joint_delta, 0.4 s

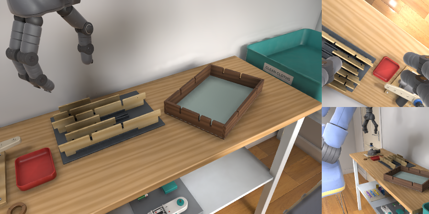R joints 149 -4 -114 100 -46 53 83, 555 257 1198, -1 1 -100, -51 86 2, 92, tips 0 -63 177, 15 52 178, -15 52 178. Torso joints 585. Base. Camera 76 289 1425, 71 -36 -61, -48 -88 -4

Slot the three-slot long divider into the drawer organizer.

R498492376433553533254469t500514500i500481500m500481500 B500500500
